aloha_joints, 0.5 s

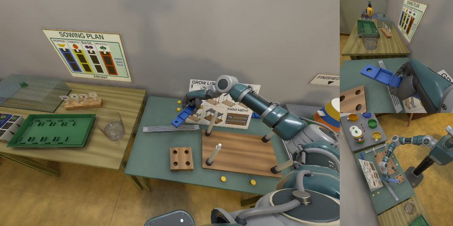R joints 35 58 -40 90 93 -57 -15, 534 -227 239, -19 30 -93, 84 54 0, 17, tips 16 25 124, 16 70 125, 6 45 63, -10 43 56, -22 41 51. Torso joints 843. Base. Head -15 52. Camera 126 -25 797, 59 -16 -79, -26 -97 0
[0.603, 1.004, -0.703, 1.569, 1.621, -0.999, -0.258, 0.18, 0.016, 0.025, 0.124, 0.016, 0.070, 0.125, 0.006, 0.045, 0.063, -0.010, 0.043, 0.056, -0.022, 0.041, 0.051, 0.843, 0.000, 0.000, 0.000, -0.261, 0.908]

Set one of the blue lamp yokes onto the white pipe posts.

[0.516, 1.191, -0.591, 1.602, 1.937, -1.270, -0.687, 0.03, 0.018, 0.041, 0.120, 0.018, 0.054, 0.121, 0.006, 0.045, 0.063, -0.010, 0.043, 0.056, -0.021, 0.041, 0.051, 0.843, 0.000, 0.000, 0.000, -0.261, 0.908]
